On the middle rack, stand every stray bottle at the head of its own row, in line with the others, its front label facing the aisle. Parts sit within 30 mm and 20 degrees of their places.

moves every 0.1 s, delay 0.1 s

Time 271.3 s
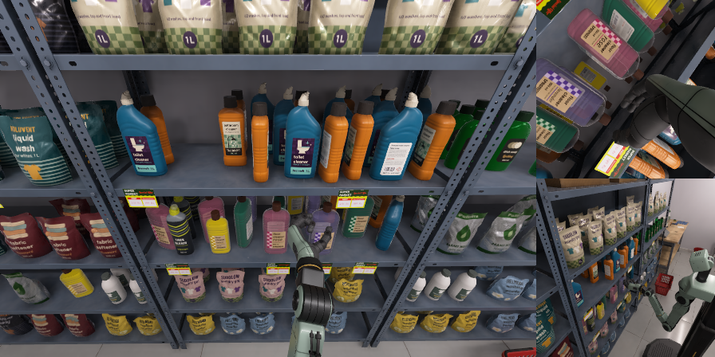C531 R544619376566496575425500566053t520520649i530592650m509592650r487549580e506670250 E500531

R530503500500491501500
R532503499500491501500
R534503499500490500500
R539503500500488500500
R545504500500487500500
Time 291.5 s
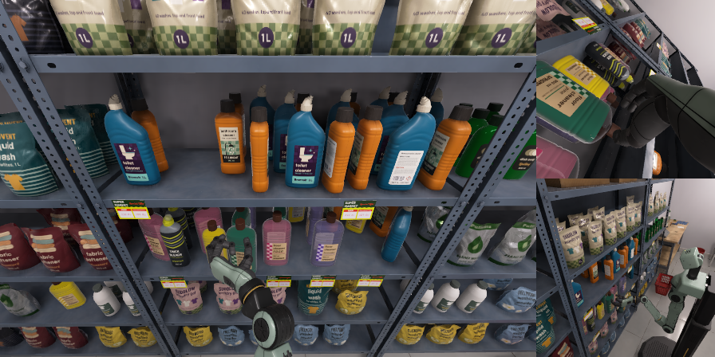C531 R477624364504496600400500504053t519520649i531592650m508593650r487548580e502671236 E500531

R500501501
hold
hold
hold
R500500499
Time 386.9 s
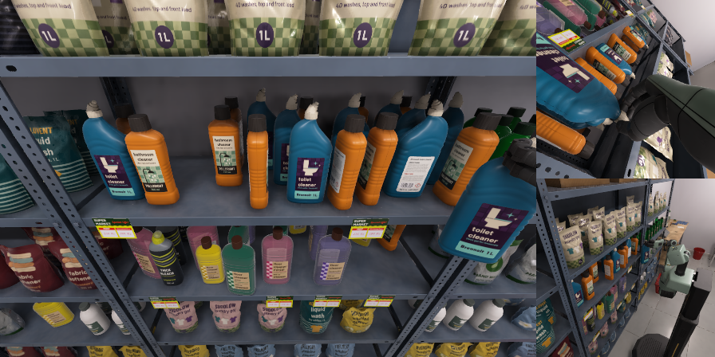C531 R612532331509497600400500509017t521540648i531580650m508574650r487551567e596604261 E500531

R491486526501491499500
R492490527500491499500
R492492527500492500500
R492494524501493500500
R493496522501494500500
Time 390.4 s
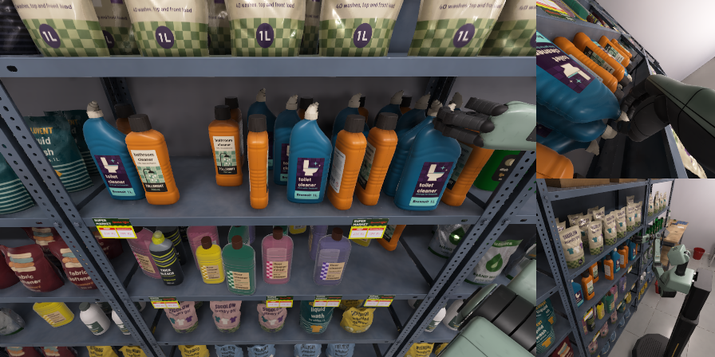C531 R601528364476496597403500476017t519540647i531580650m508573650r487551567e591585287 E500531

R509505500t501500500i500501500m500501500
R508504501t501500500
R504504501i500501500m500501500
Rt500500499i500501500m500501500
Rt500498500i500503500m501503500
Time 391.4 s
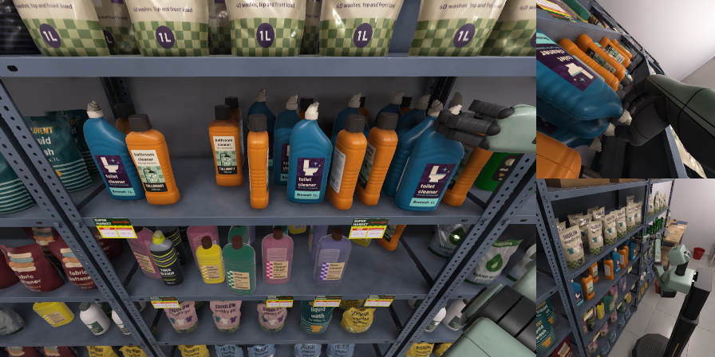C531 R604529364475495597403500475045t520527648i531593649m508589649r487549574e592584286 E500531

Ri500500501m500497500r500500503
Ri500495500
Ri500493500r500500501
hold
Ri500495500
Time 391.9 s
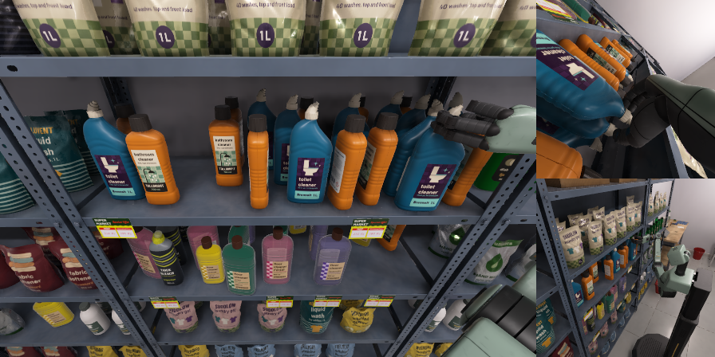C531 R604529364475496597403500475052t520522649i531595650m508591649r487549579e592584286 E500531

Rt500498500i500497500m500501501
R500500500
R498500500
R497500499
R497500499i499499500
hold
R499499500
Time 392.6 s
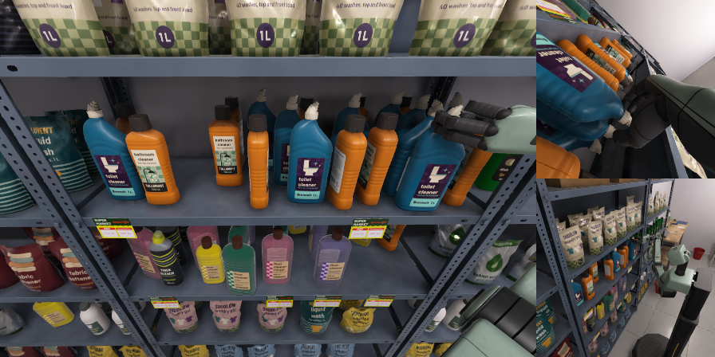C531 R603529363476496597403500476053t520520649i531592650m508592650r487549579e592586286 E500531

R499499500i500501500
Ri501500500
hold
R500500497
R500500494
R501500488
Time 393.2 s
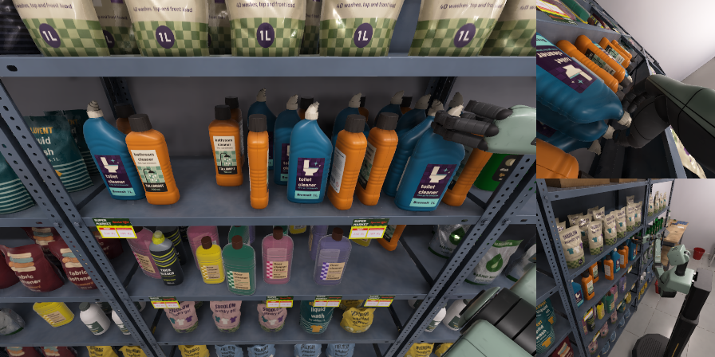C531 R603529363476496597403500476053t520520649i531592650m508592650r487549579e592586286 E500531

R502501481500499500500
R503501475
R504500472
R503500473
R501499477
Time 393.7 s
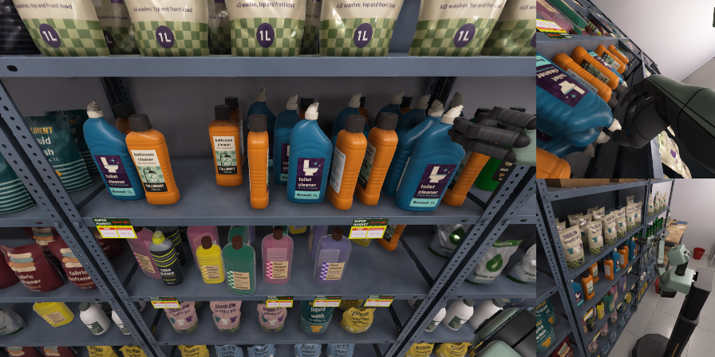C531 R604530350475496597403500475053t520520649i531592650m508592650r487549579e594589280 E500531

R500499485
R500500492
hold
R500500500
hold
hold
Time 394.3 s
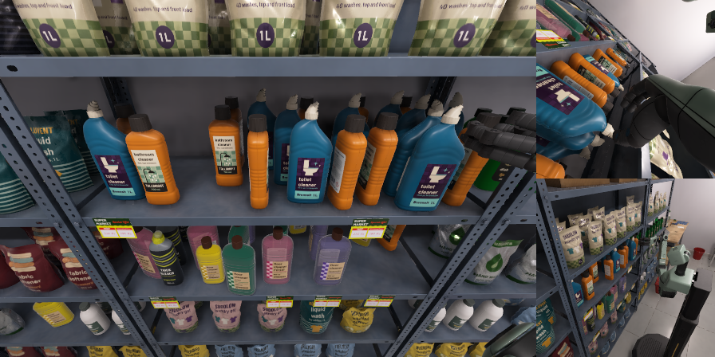C531 R605529344475496597403500475053t520520649i531592650m508592650r487549579e595590276 E500531

R500503499500501500500t500497500i500503500m500503500
R501509498500503500500t500495500i500505500m500505500
R503519496500506500500
R505528494500509500500
R507539491500511500500
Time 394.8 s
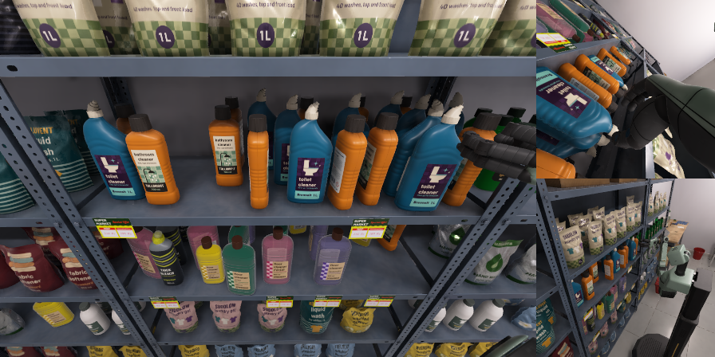C531 R606536343482496598402500482062t520516649i531596650m508597650r487549579e595596274 E500531

R508546490500513500500
R508550490500515500500
R507551491500515500500
R506551493500514500500
R506551495500514500500
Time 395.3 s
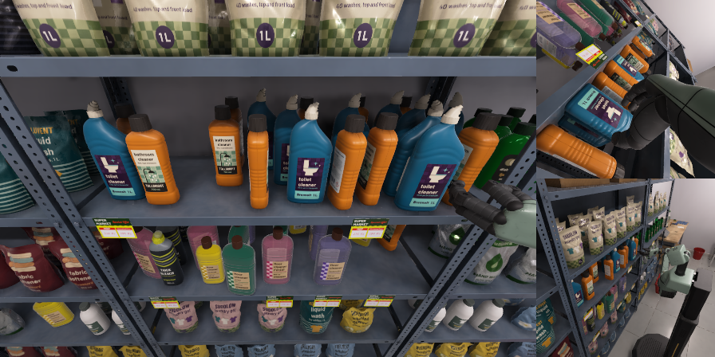C531 R611562338509496599400500509062t520516649i531597650m508597650r487549579e585623264 E500531

R505552498499514500500
R505552501499514500500
R504552504500514500500
R503553507500514500500
R502552510500513500500
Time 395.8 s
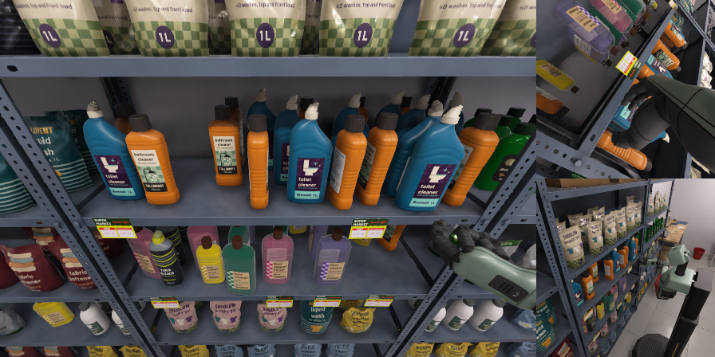C531 R616592338536496593407500536062t520515649i531597650m508597650r487549579e566646257 E500531

R502550514500513500500
R503545523499513500500
R503540532499512500500
R503531541500510500500
R504523548500508500500
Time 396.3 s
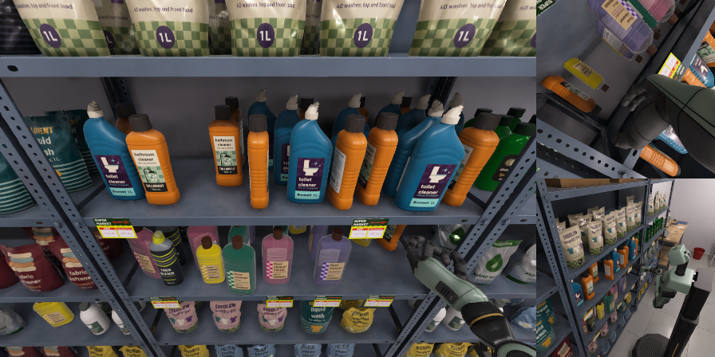C531 R618617351558496582418500558062t520515649i531597650m508597650r487549579e545660257 E500531

R505515551500507500500
R505509553500506500500
R505505553500504500500
R505502551500503501500
R505500544500502501500
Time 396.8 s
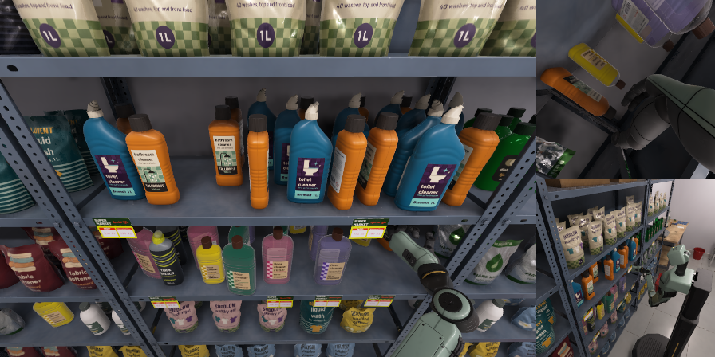C531 R622624379566496575425500567062t520515649i531597650m508597650r487549579e543658268 E500531

R504499536500502500500
R502499523
R501498513
R501497506
hold
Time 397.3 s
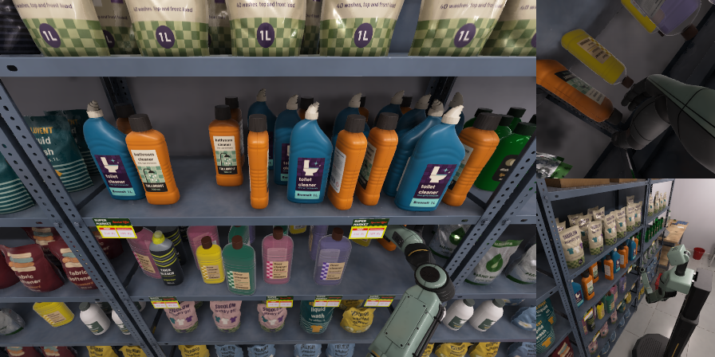C531 R624624392568496573427500569062t520515649i531597650m508597650r487549579e546653277 E500531

hold
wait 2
R500500502
R501500506
R502500512
R504500518
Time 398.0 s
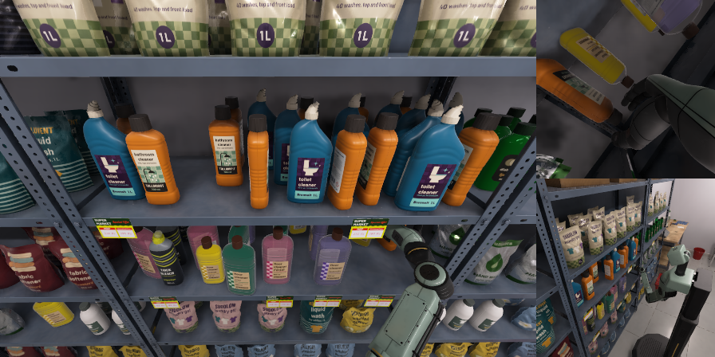C531 R624624394568496573427500568062t520515649i531597650m508597650r487549579e547652278 E500531

R507500523500501500500
R510499525500502500500t500503500i500498500m500498500
R509499523t500507500i500495500m500494500
R508499519t500510500i500491500m500491500
R506499512500501500500t500511500i500490500m500489500
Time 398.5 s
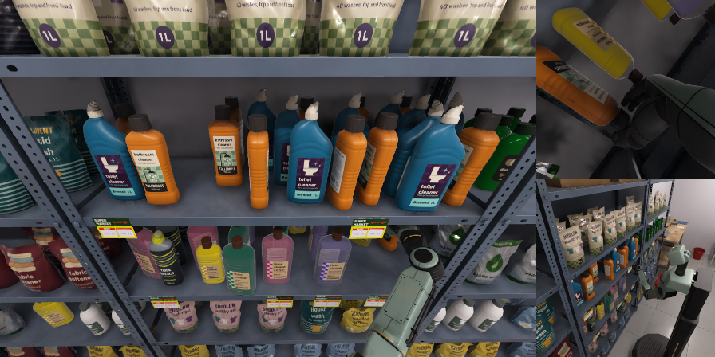C531 R628624406569496572428500570058t520518649i531595650m508595650r487549579e551645286 E500531

R503500506t500510500i500489500m500489500
R501500502t500509500i500490500m500498500
Rt500504498i499498499m500498498r500500499
Rt501516496i499495498m499493497r500500497
Rt502526492i498489496m499487495r500500496
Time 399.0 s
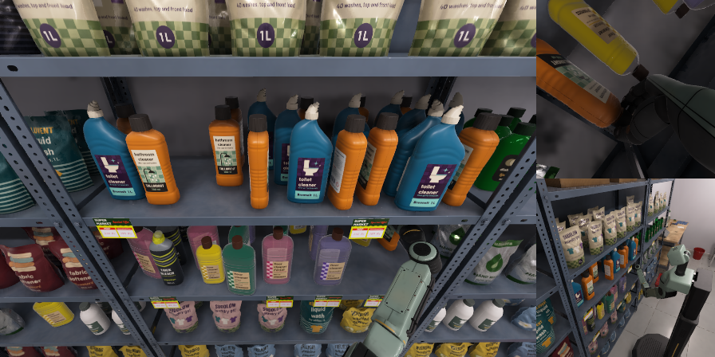C531 R630624410570496571429500570039t520527649i531585651m508586650r487549579e553643289 E500531

Ri499488497
Rt503527493i498485497m500485496r500500497
R500499500r500500497
R500496500r500500497
R500492500t503527492r500501497
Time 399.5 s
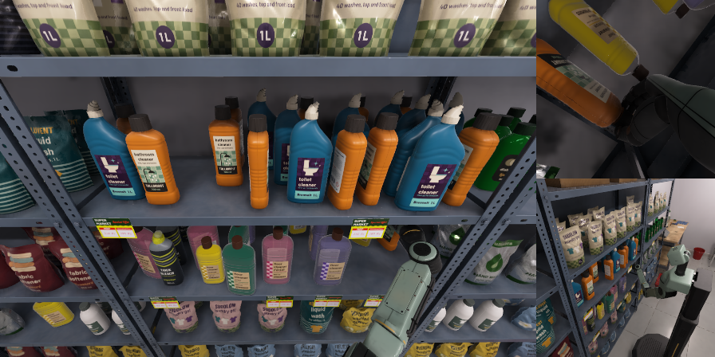C531 R630624410570496571429500570037t520528648i530584650m508584650r487549574e553643289 E500531

R499490498
R498489495t501528492r500501497
R497492489500499500500
R496494484t498528492m499488496r500501497
R494496478501498500500
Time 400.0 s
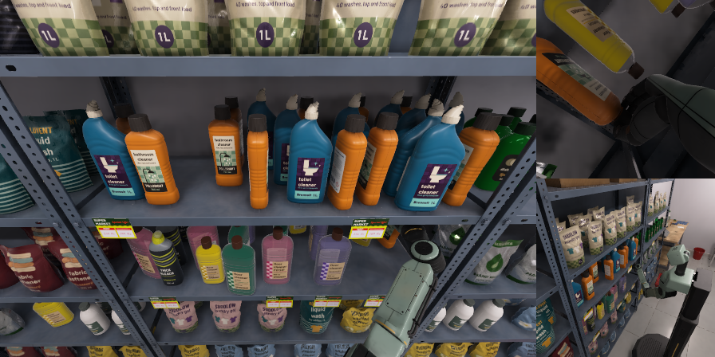C531 R629621407570496572428501570037t523528648i530585650m509583650r487550570e552643288 E500531

R492496472501497500500
R491497465501497500500
R489497458501497500500
R487498454500496500500
R486497450500495500500
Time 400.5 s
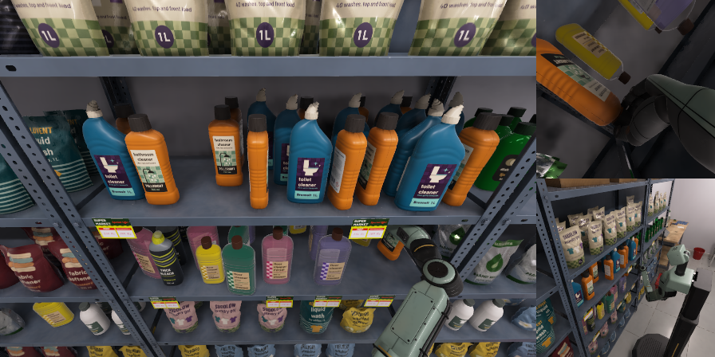C531 R624621390566496575425500566037t522528648i530584650m508583650r487551568e548651277 E500531

R484497449501494500500
R482497450501494500500t498528492i499486497r500501500
R480495453500493500500
R478493456500491500500
R476490459501489500500
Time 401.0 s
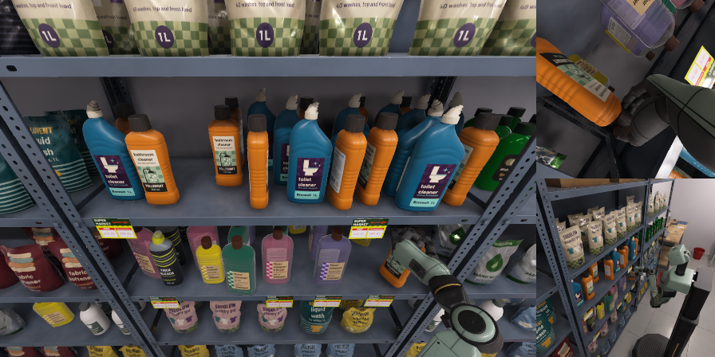C531 R615620363557497582418500557037t521528648i531584650m508583650r487551568e542660262 E500531

R473486462501488500500
R470481466501487500500
R468478471501486500500
R467474476500485500500
R465471479500484500500
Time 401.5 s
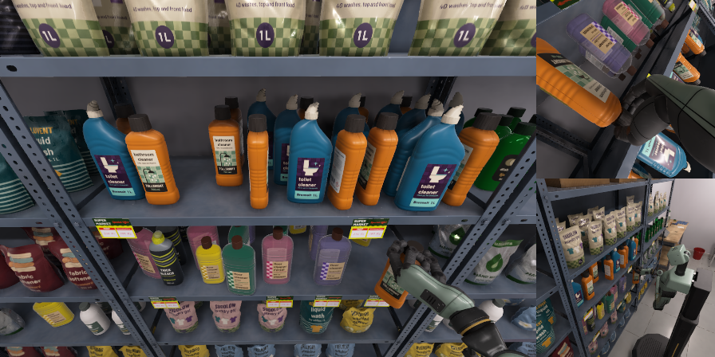C531 R598612344538496593407500538037t520528648i531584650m509584650r487552568e542662255 E500531

R464469481500484500500
R463467483501484500500
R462465485501483500500
R462465487501483500500
R461466489501484500500
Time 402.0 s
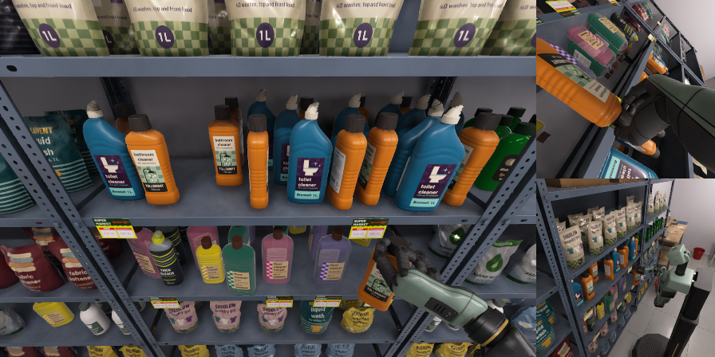C531 R577596334509496600400500509037t520528648i531584650m509584650r487552568e550658256 E500531

R460466490500485500500
R460466492500486501500
R460466493501487501500t498527492
R459466495501488500500
R459466497501488500500
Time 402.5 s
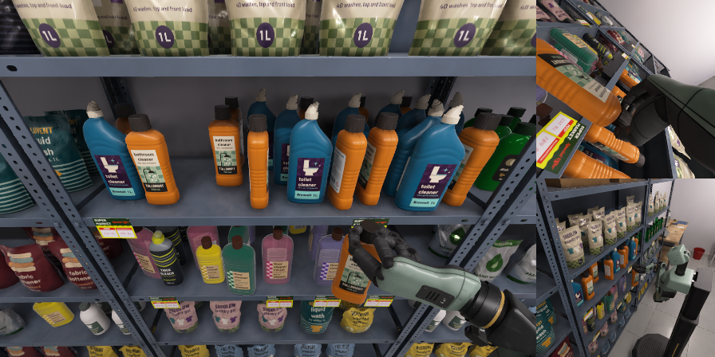C531 R554578329483497598402500483037t520528648i531584650m509584650r487552568e558651262 E500531

R458467499501489501500
R458468500501491501500
R458468501501491500500
R458468502501491500500
R457469503501492501500
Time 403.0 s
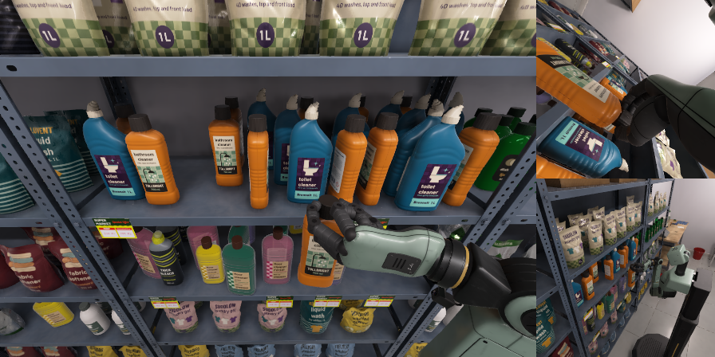C531 R530560328465497593406500465037t520528648i531584650m509584650r487552568e564641276 E500531

R457469504501493501500
R458469504501493500500
R458470505501493500500
R459472508501494501500
R460474510501495501500
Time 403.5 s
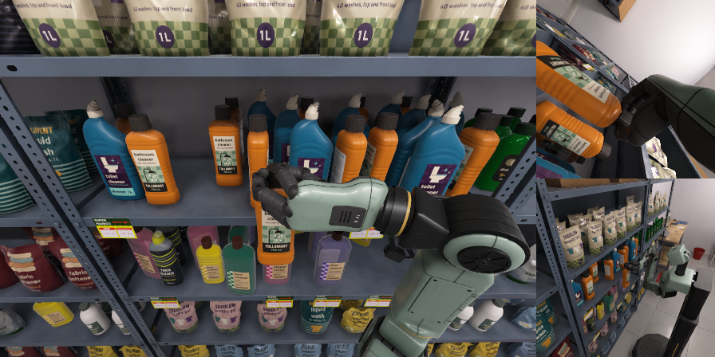C531 R505544330452497588412500452037t520528648i531584650m509584650r487552568e563626298 E500531

R463477511501496500500
R467481512500497500500
R473485512500498501500
R478488512501499501500
R484492511
